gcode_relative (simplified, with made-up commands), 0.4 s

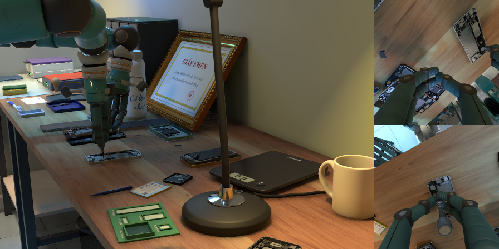R 510 -88 59, 1 0 -100, 36 93 0, 3, tips 0 -9 145, 12 9 146, -12 13 145. L 580 46 55, -29 -12 -95, -70 -65 29, 0, tips 0 6 145, 12 -4 146, -12 -3 146. Base. Camera 172 -1256 391, 43 87 -25, 90 -45 -2

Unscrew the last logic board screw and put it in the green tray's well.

T1 G91 G1 X0.0 Y0.0 Z0.0 A0.0 B0.0 C0.0 S0.0
